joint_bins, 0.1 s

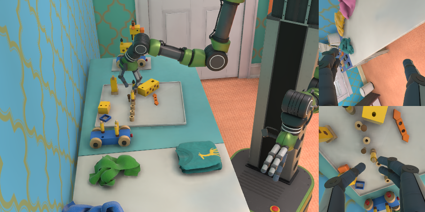R joints 49 4 107 -15 -74 -157, 362 -590 116, 1 0 -100, -29 96 0, 25, tips 0 -22 146, 12 20 147, -12 21 146. L joints 0 6 112 0 -109 0, 600 221 178, 75 0 -66, -66 0 -75, 126, tips 0 75 145, 12 -74 147, -12 -74 147. Torso joints 622. Base. Camera 1478 479 1029, -65 -52 -56, -61 79 -4

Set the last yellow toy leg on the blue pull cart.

128 127 125 128 131 129 51 128 128 128 128 128 128 128 128 128 128 128 128 128 128 128 255 128 128 128 128 128 128 128 128 128 128 128 128 128
